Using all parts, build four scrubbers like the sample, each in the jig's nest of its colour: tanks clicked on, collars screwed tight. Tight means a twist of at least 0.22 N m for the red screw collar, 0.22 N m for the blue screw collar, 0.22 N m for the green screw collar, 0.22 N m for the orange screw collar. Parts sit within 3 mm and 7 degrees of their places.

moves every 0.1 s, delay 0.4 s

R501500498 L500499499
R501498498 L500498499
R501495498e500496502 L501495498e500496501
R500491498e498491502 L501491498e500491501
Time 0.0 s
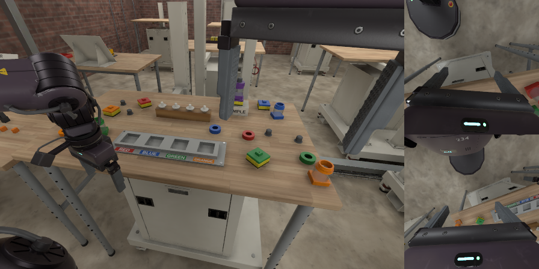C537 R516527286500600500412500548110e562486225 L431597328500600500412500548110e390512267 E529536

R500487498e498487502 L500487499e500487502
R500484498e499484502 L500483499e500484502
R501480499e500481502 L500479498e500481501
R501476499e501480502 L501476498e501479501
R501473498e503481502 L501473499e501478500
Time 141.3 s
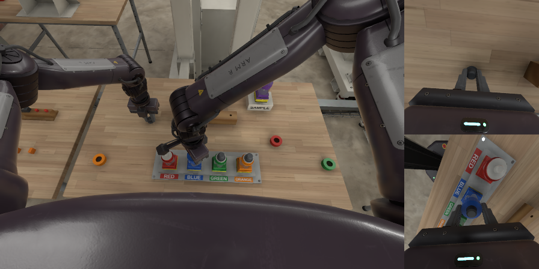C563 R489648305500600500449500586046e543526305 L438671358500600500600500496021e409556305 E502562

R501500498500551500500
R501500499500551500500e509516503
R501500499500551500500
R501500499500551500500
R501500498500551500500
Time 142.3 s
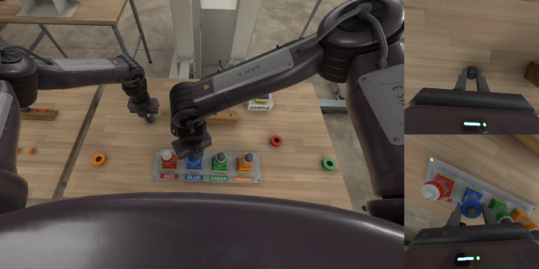C563 R489648305500600500596500528046e554544308 L438671358500600500600500496021e409556305 E502562

R501500499499551500500e500506500
R501500499499551500500e500501500
R501500498500551500500e499500500
R501500498500551500500e499500500
R501500498499551500500e499501500
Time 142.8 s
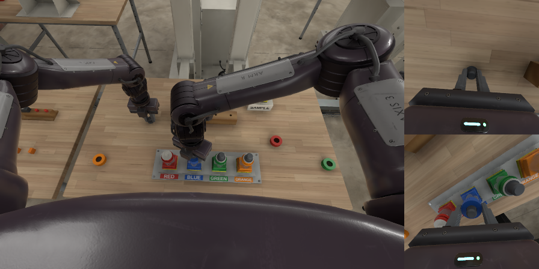C563 R489648305500600500571500429046e556550308 L438671358500600500600500496021e409555305 E502562

R501500498499551500500e499500500
R501500498500549500500
R501500498500539500500e500503500
R502501498499528500500e499496500
R501500498499516500500 Le503504501
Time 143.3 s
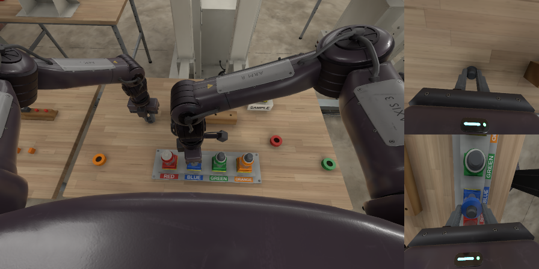C563 R489648305500600500491500400046e556551308 L438671358500600500600500496021e409556305 E502562

R501500499500507500500e499499500
hold
hold
R501500499500506500500
R501500499500510500500
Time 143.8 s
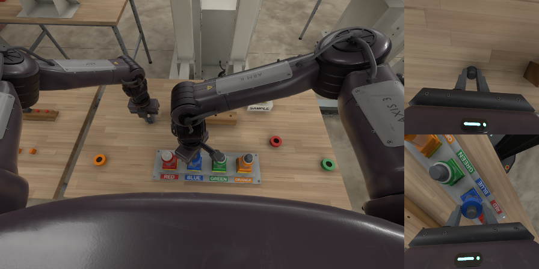C563 R489649305500600500442500419046e556551308 L438671358500600500600500496021e409556305 E502562

R501500498500510500500
R501500498500508501500
R501500499500505501500
hold
hold
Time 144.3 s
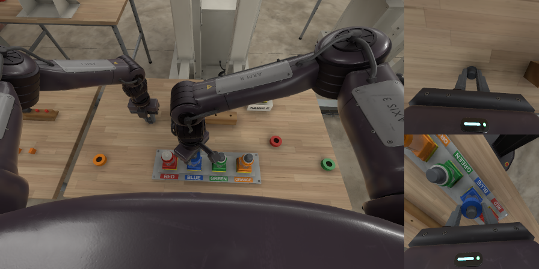C563 R489649305501600500435500424046e556552308 L438672358500600500600500496021e409557305 E502562

R500500499500502500519
hold
hold
hold
hold
